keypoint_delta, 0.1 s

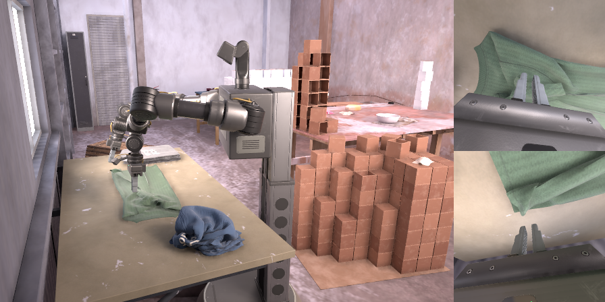R -643 580 1868, -31 94 -13, 40 0 -92, 12. L -403 577 1438, -8 100 -4, -39 0 92, 12. Base. Camera 1467, 0 27 96, 100 0 0

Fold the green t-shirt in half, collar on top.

R492494496512504507512504507 L485498497520500509520500509 B500500500
